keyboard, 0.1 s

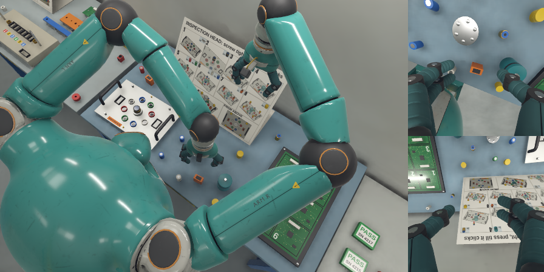R 149 576 431, 0 100 0, -81 0 59, 66, tips 0 -42 146, 12 41 147, -12 41 146. L 8 783 285, -2 100 1, 97 2 -24, 65, tips 0 42 145, 12 -41 146, -12 -40 146. Base. Camera 897, 2 90 43, 100 -2 0

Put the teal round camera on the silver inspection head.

R> x1 L> d21 f6 s12
